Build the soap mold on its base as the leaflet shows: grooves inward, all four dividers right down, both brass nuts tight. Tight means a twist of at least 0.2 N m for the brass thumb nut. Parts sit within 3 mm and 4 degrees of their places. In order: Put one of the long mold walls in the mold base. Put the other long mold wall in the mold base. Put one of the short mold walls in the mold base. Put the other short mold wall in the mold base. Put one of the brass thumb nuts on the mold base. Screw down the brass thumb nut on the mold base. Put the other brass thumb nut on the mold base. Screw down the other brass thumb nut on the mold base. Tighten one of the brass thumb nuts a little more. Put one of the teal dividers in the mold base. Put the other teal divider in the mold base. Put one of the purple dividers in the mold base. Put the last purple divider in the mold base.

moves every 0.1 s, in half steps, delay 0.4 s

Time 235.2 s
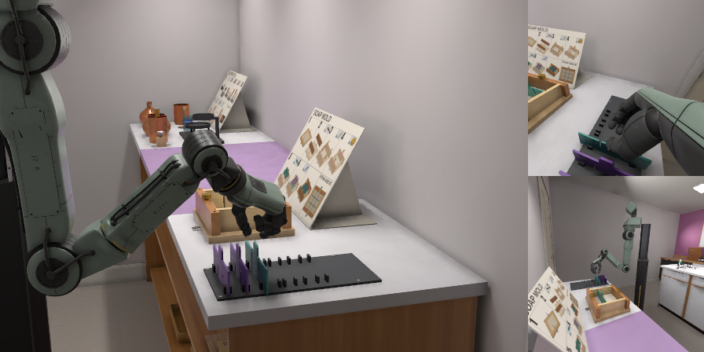C513 R495605590488588545597500525014t519540648i531573650m508573650r486548580e404606546

R500522500i500498500m500498500
R502514500t500503501i500495500m500495500
R502508500i500495500m500495500
R500502500t500504500i500494500m500495500
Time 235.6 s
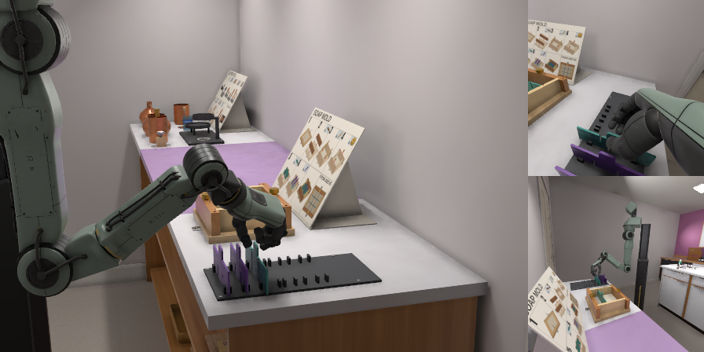C513 R495612590488588545597500526014t519540648i531573650m508573650r486548580e400606546

R498500500t500506500i500494500m500495500
Ri500495500m500495500
Rt500501499i500498499m500499499
Rt501508497i499496498m500497498r500500499
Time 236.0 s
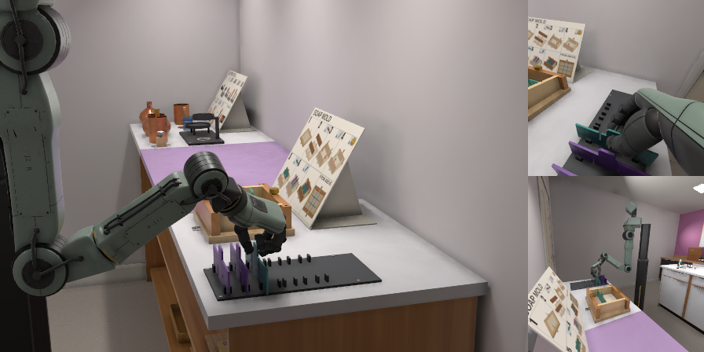C513 R495615590488588545597500525007t519542649i531568650m508568650r486548580e398606546

Rt502516494i498493497m499494496r500500496
R500496500t502521492i498490496m499491495
R498478500t502519493r500500496
R498460502r500500497
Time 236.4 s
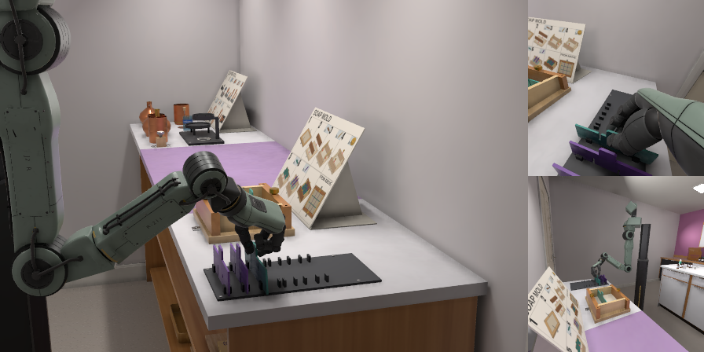C513 R495615590489588545597499525002t519544649i531564650m508565650r486548580e397606546

R496448524i497490496m499491496r500500497
R492442551t502519493r500501497
R486448575
R483458594r500501497
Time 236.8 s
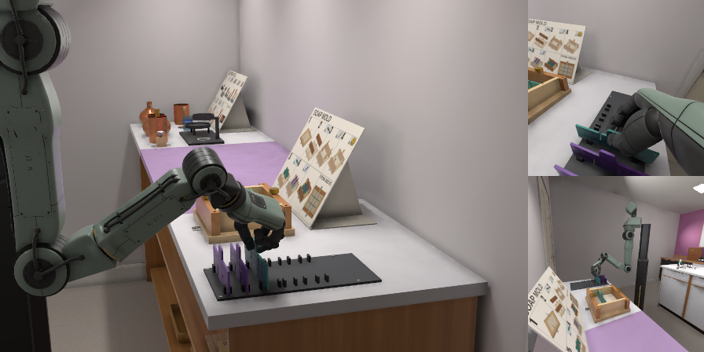C513 R495613590489588545597499525000t519546648i531564650m508564649r486548576e398606546

R482466602
R480472604r500501497
R480474606
R481476610
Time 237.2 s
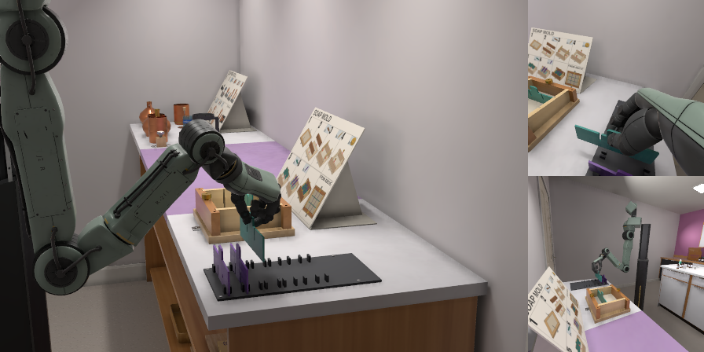C513 R492600603489589545597499525000t519546648i531564650m508564649r486549572e406606547

R479478616r500501499
R479482620
R478484622
R478488622
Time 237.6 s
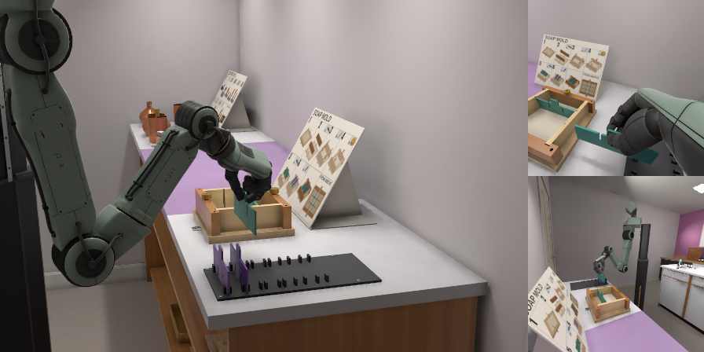C513 R488594626489589545597500525000t519546648i531563650m508564649r486550568e414605554

R478492622
R479498618
R482506606
R485514585
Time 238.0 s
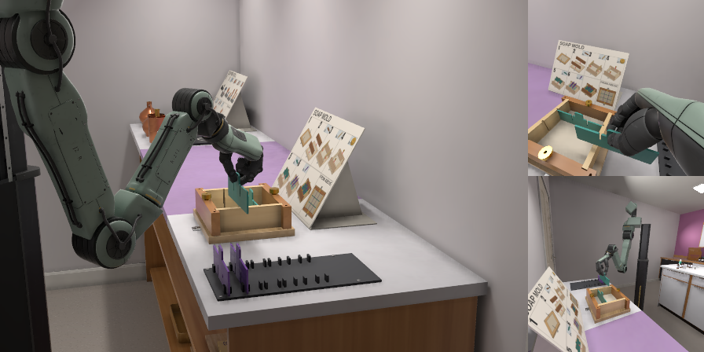C513 R483590653489589545597500525000t519546648i531563650m508564649r486551568e421602567

R489518559
R495518533
R499514514
R500510504
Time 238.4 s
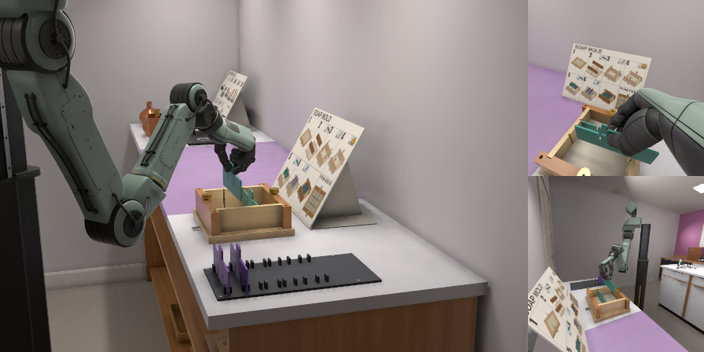C513 R479591678488589545597500525000t519546648i531563650m508564649r486551568e423597582

R502504500
hold
hold
hold
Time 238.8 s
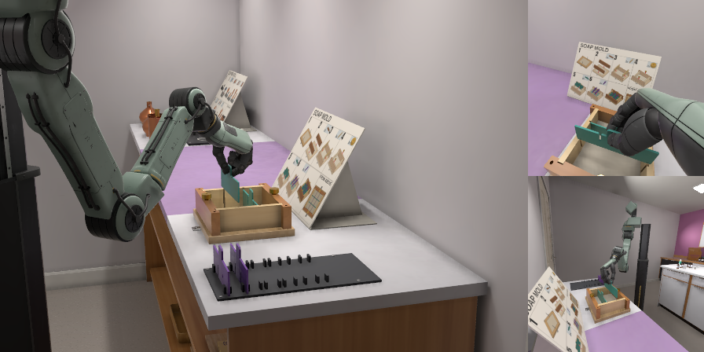C513 R477594685489588545597500525000t519546648i531563650m508564649r486551568e423596586

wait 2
R500504500502504500500
R498506500502506498500
R498506500
R500504500
R500504500
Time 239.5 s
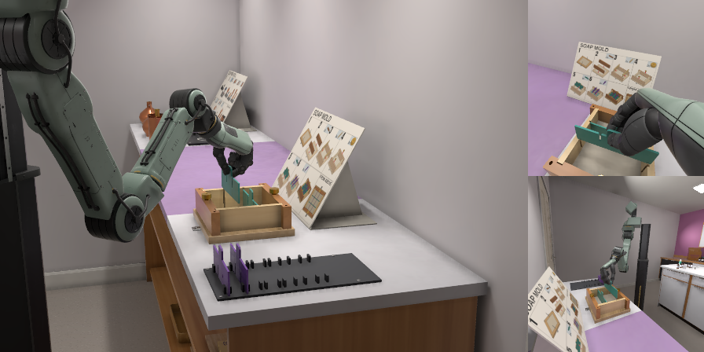C513 R477594685489588545597499525000t519546648i531563650m508564649r486551568e422596586

R500506498
R500508498
R500508500
R500506500
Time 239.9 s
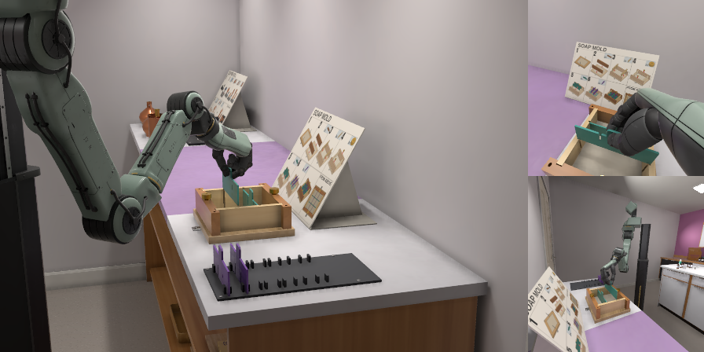C513 R477596685491588546597498523000t519546648i531563650m508564649r486551568e421596585

R500506500
hold
hold
hold
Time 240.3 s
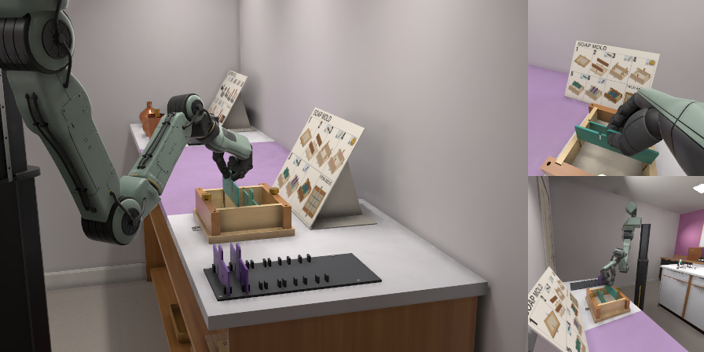C513 R477597685491588546597498523000t519546648i531564650m508564649r486551568e421597584

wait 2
R500516500
R500532500
R500536500500502500500
R500534500
R500534498
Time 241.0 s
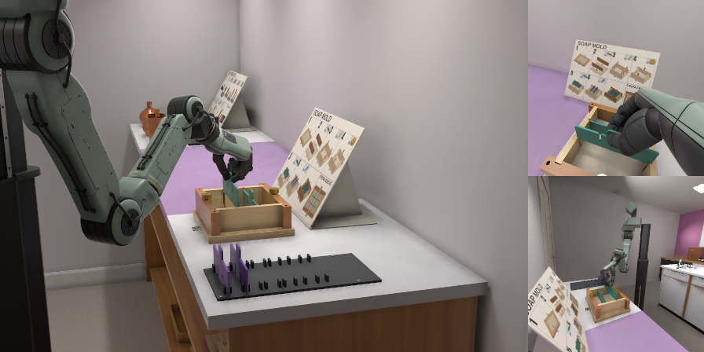C513 R477598685491588546597498523000t519546648i531564650m508564649r486551568e421597584

R500532498
R500524500
R500518500
hold
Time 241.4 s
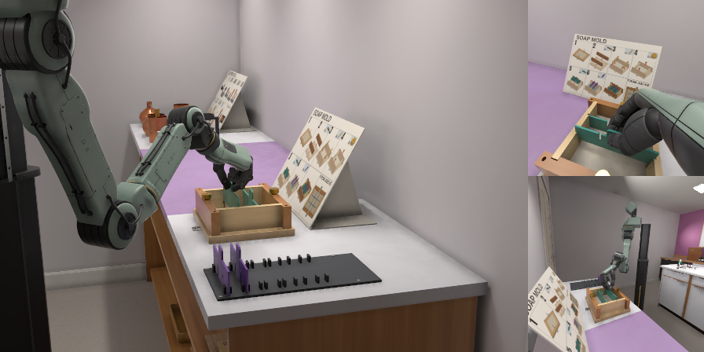C513 R478606685491588546598498522000t519546648i531564650m508564649r486551568e419598581

R500502498
hold
hold
hold
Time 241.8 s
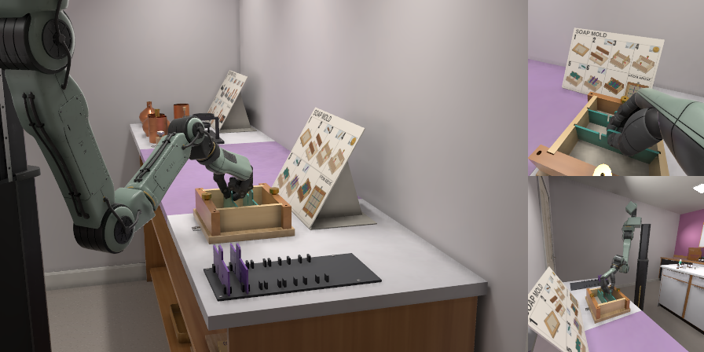C513 R478611685491588546598498522000t519546648i531563650m508564649r486551568e418599579

Rt501510497i499495498m500496498
R500498500t499500500i500499500m500499500
Rt500499500i500501500m500501500
hold
Rt500500499i500501500m500501500
R500496500t500499500i500501500m500501500
R500480500t500495500i500506500m500506500r500500501
R500462496t500494500i500508500m500507500r500498506
R502454470t501496500r500499506
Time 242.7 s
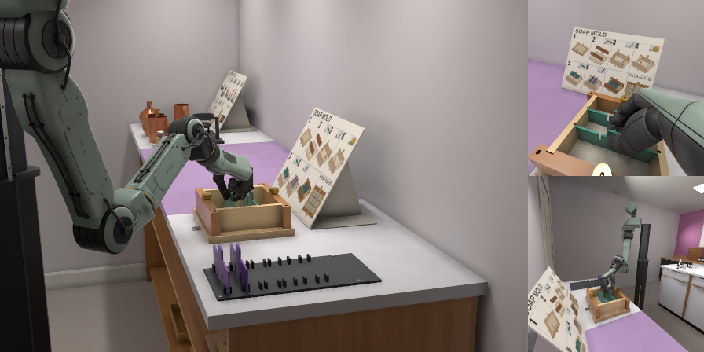C513 R478611685491588546598498522002t519544649i531565650m508566650r486551568e418599579

R505452439t501500500i500502500m500501500r500499507
R509460407500498504500m501500500r500499506
R509470385500496506500m501500500r500499505
R510480377r500499503
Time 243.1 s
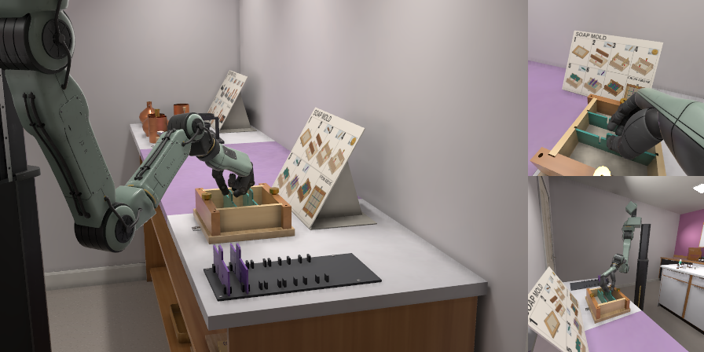C513 R478607685491588547598498522012t519540648i531570650m508571650r486551570e419599580

R512488375498498504500m499500500
R510494375498498506500m499500500
R510496375
R511500379498498502500
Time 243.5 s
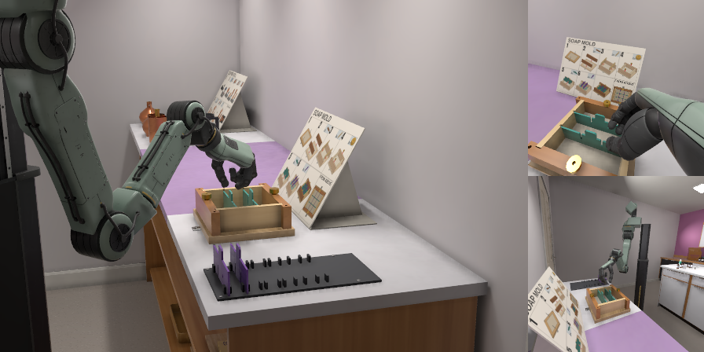C513 R479598666489588547597500523014t520540648i531572650m509572650r486549578e418602571

R509502383500498502500
R509504389500498502500
R508508397
R508512401
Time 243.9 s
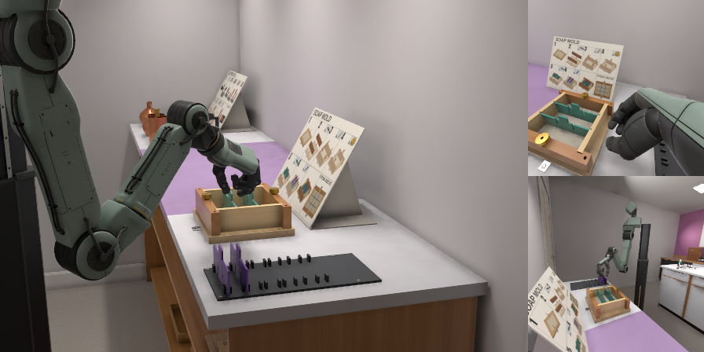C513 R481596639486587547597502524014t520540648i531572650m508573650r487548579e413605557

R509514405500500498500
R507516409
R506522417500500498500
R505526431500500498500
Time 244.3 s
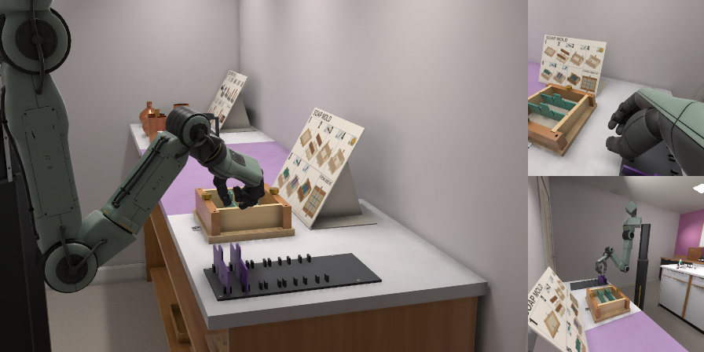C513 R483597614485587548597503525014t520540648i531572650m508573650r487548579e406606548

R504526454500500498500
R502522476
R501514492498500498500
R500504498
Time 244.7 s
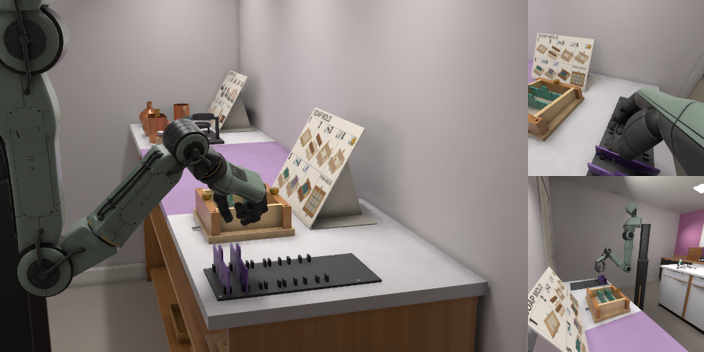C513 R485600594486586548597501525014t520540648i531572650m508573650r487548579e398606545

hold
hold
hold
R500512500
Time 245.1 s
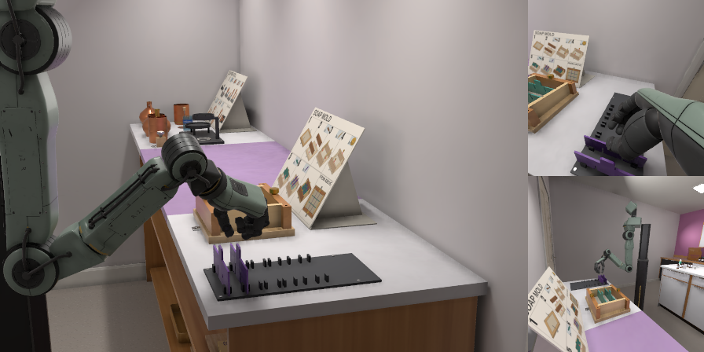C513 R486605588488587548597500525014t520540648i531572650m508573650r487548579e394606546

R500524500
R500532500
R500536498
R500530498
R502522500i500498500m500498500
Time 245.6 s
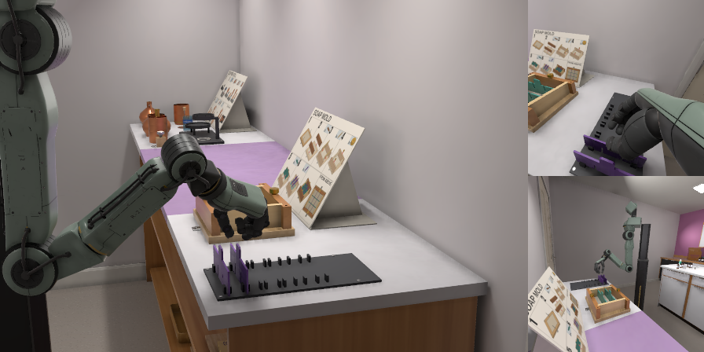C513 R486606588488587548597500525014t520540648i531572650m508573650r487548579e393606546

R502514502t500504500i500495500m500495500
R500508500i500495500
Ri500494500m500495500
R498500500t500503500i500494500m500495500
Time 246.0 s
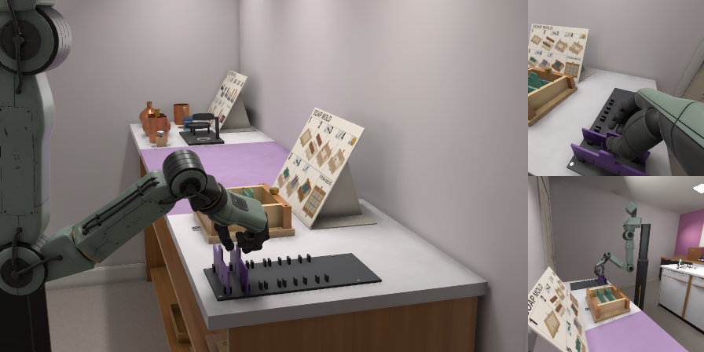C513 R486613587488587548597500525014t520540648i531572650m508573650r487548579e389606545

Rt499503501i500495500m500495500
Rt500499500i500498499m500500499
Rt501507497i499496498m500498498r500500499
Rt502516494i498494497m500494497r500500496
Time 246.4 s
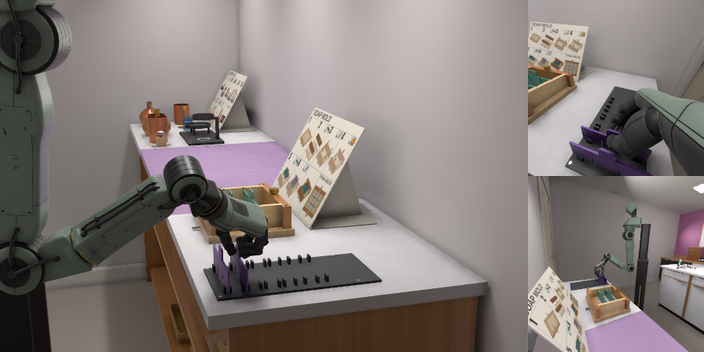C513 R486615588488587548597500525005t520543648i531567650m508567650r487548579e388605545

R500496500t502520492i498491496m499491496
R500478500t502518493r500500496
R500458504t502518493i498490496r500500497
R500446524500494500500r500500497
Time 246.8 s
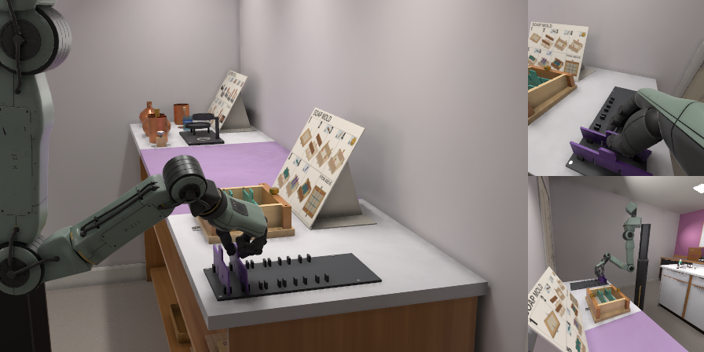C513 R486615588488587548597500525002t520543649i531563650m508565649r487548579e387605545

R500438552500486500500t502518494i497491497r500501497
R501440584500468500500r500501497
R501444608500454502500
R501450620500446502500i498490496r500501497
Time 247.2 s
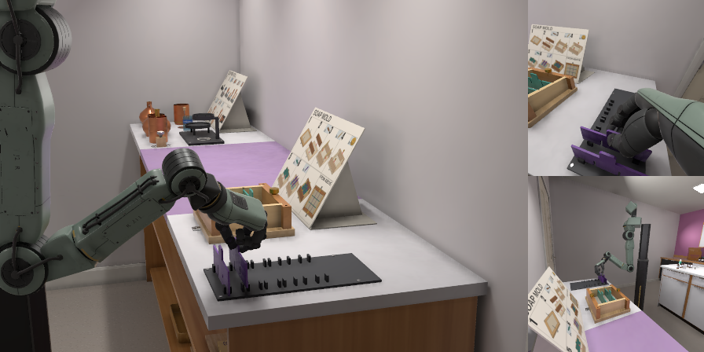C513 R486610588488587548597499525000t520546648i531563650m507564649r487548574e390606545

R502456624502444502500
R500460626502444502500
R500464628502444500500r500502499
R500468630502444500500
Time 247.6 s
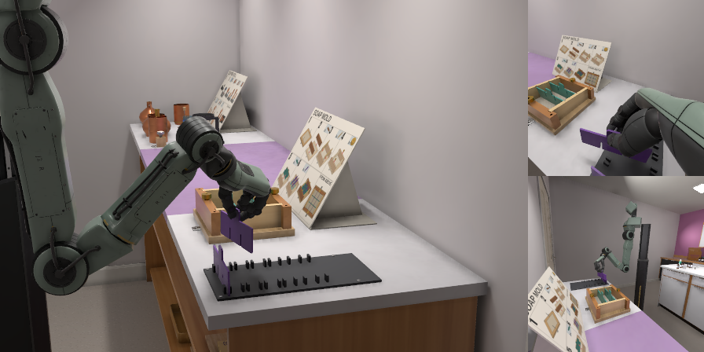C513 R485597605478587544589500545000t520546648i530563650m507564649r487549570e409606548

R498474629502446500500
R499480620502450500500
R499484610502456500500
R498488602504460500500
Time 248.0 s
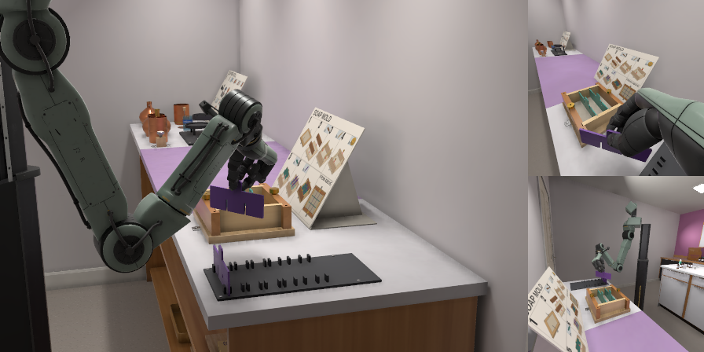C513 R484589632461587530562501578000t520546648i531563650m507564649r486551568e434599561

R497494591504464500500
R499498584502466500500
R498502578502470500500
R499506568502474498500
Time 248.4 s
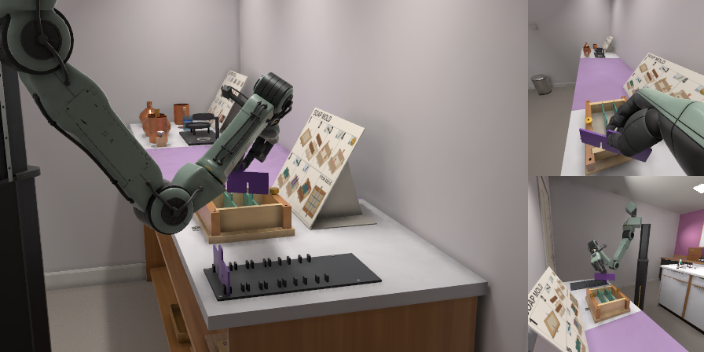C513 R484584658452587512528501596000t520546648i531563650m507564649r486552568e450587580

R500512556502478498500
R500514554502478500500
R500514552502480500500
R498524548502484498500
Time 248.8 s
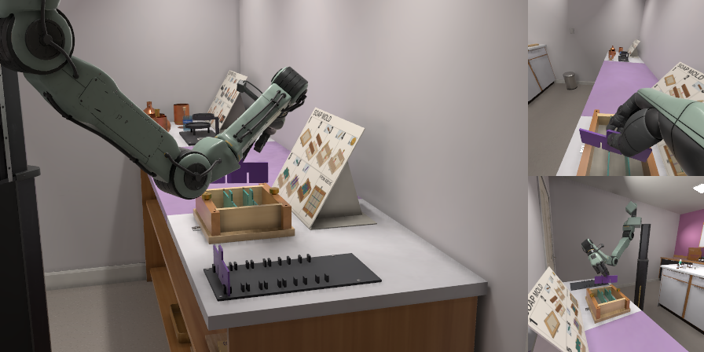C513 R483583676449586499501501600000t520546648i531563650m507564649r486552568e458573595

R499536542502488498500
R501536532502492498500
R501528518502496498500
R500520506
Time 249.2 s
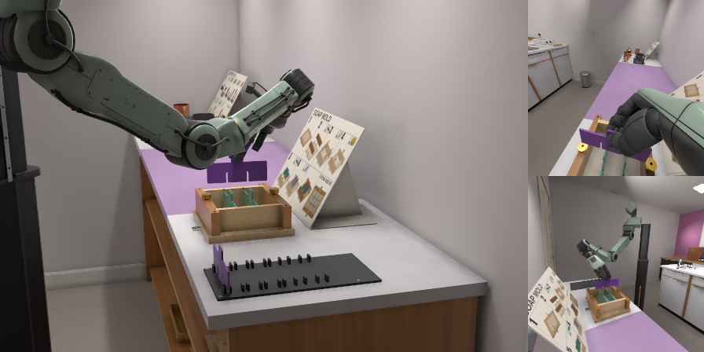C513 R482586688450586491483501599000t520546648i531563650m507564649r486552568e462560606

R502510500
R502504500
hold
hold
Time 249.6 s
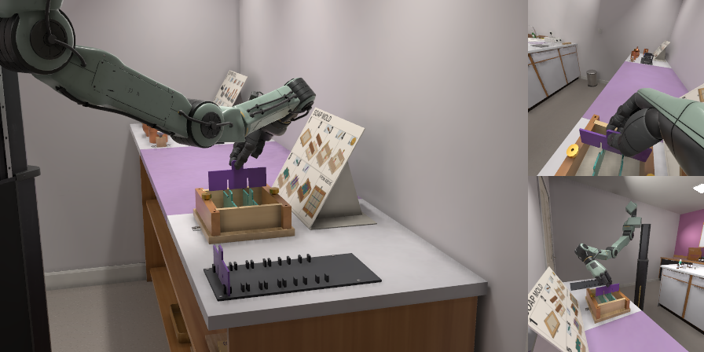C513 R482593695451586487475501597000t520546648i531563650m507564649r486552568e463551612

hold
hold
hold
R500502498504506502500
R500504494508512503500
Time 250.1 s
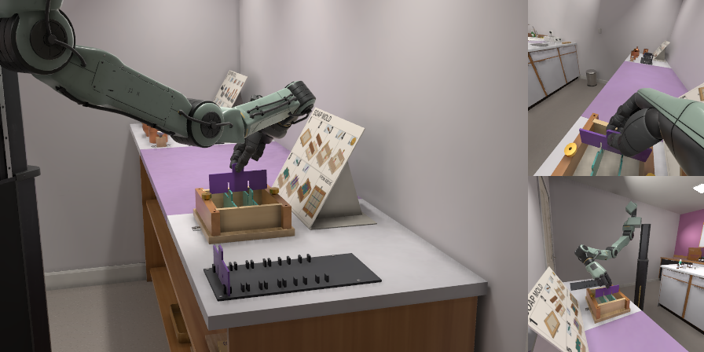C513 R482594696452587488476500597000t520546648i531563650m507564649r486552568e463552612

R500508494
R500508498
R500506500502500500500
R500506500
R500508500
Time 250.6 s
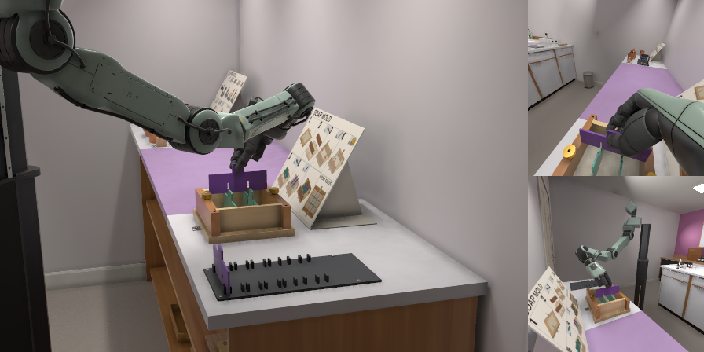C513 R482595696451587493480497598000t520546648i531563650m507564649r486552568e462557609

R500508500
R500506500
R500506500
hold
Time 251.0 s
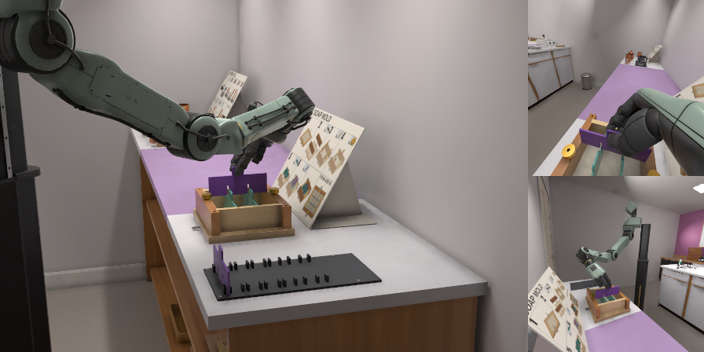C513 R482597695450587494481496598000t520546648i531563650m507564649r486552568e461558608

hold
hold
hold
hold
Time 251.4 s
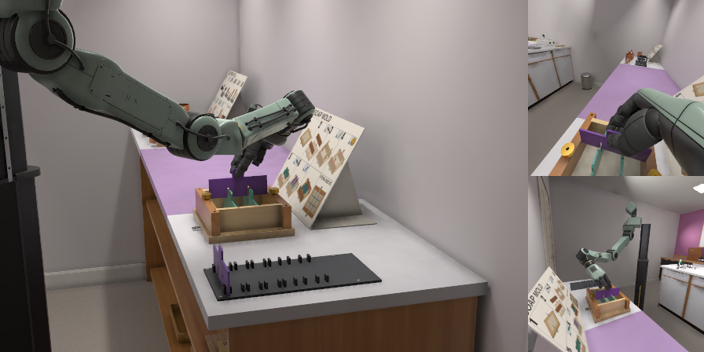C513 R482598695450587494481496598000t520546648i531563650m507564649r486552568e461558608

R498516498
R498530498
R500536498
R502534500
R500532500
R500530500500502500500
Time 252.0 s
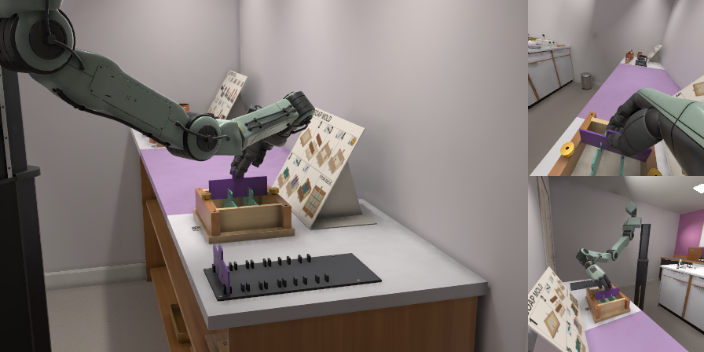C513 R482600695450587494481496598000t520546648i531563650m507564649r486552568e461558608

R500524498
R500516500
R500508500
hold
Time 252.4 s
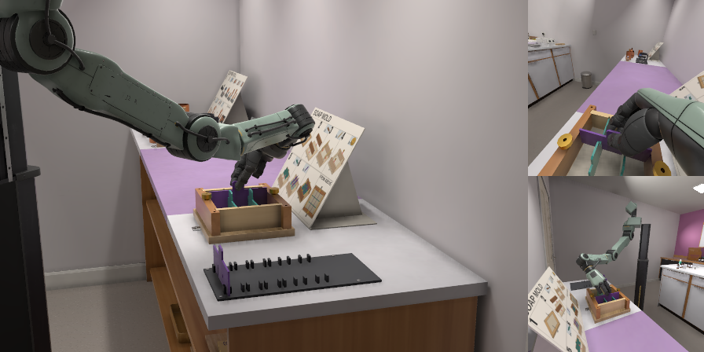C513 R482608695450586494481496598000t520546648i531563650m507564649r486552568e461558608

hold
hold
hold
R500500500t501509497i498495498m500495498
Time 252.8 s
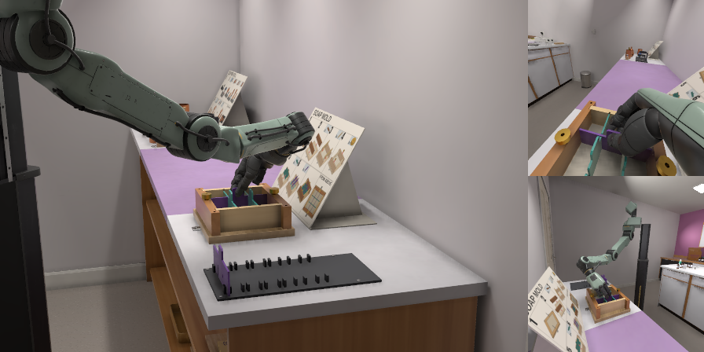C513 R482611695450586495482496598000t520546648i531563650m507564649r486552568e461558608

R500498500t499500500i500499500m500499500
Rt500499500i500501500m500501500
hold
Rt500500499i500501500m500501500
Rt500499500i500501500m500501500
Rt500495500i500506500m500506500r500500501
Rt500494501i500509500m500507500r500498505
Rt500496500i500507500r500499506
Rt500499500r500499506
Rt500501500r500499506
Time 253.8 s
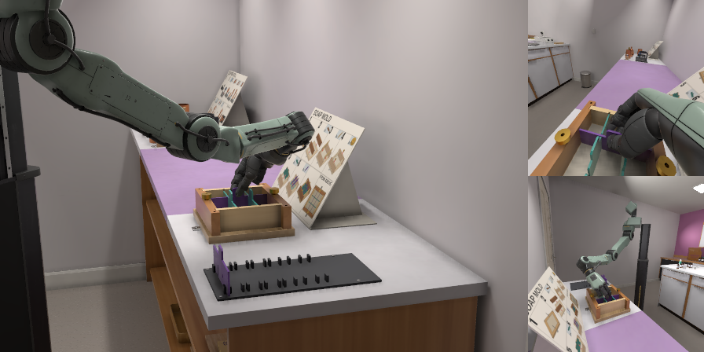C513 R482611695450586495482496598004t519543648i531565650m508566650r486552568e461558608

Rm501501500r500498505
R500498500r500498504
R500492500e500490502
R498480500e500478502
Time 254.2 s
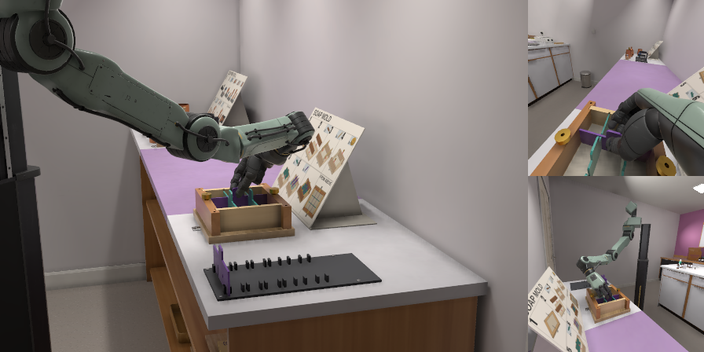C513 R482611695450586495482496598016t519538648i531573650m508573650r486550574e461558608

R498468498e500466502
R500458498e500456500
R500448498e502454502
R500442500e500456500
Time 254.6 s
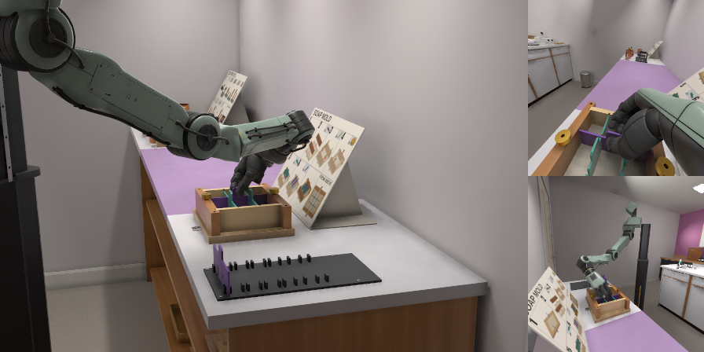C513 R482610695450586494482496598015t519539649i531573650m509573650r487548579e461558608

R500448500e500456502
R500454500e500454502
R498456498e500456502
R500456498e500454502
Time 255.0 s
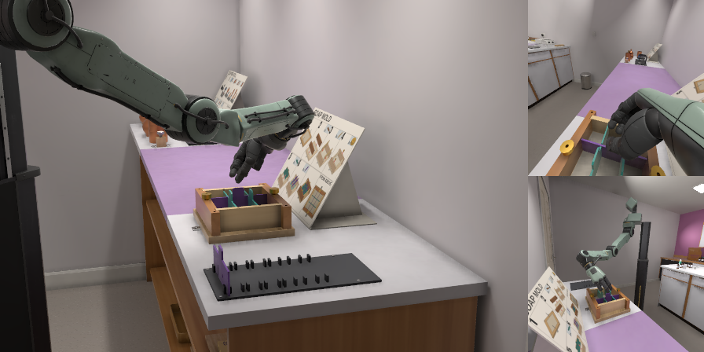C513 R482599695450586495482496598015t519539649i531573650m509573650r487548579e461549608

R500458500e502454502
R500458500e502454502
R498454500e500456502
R500454500e500456502
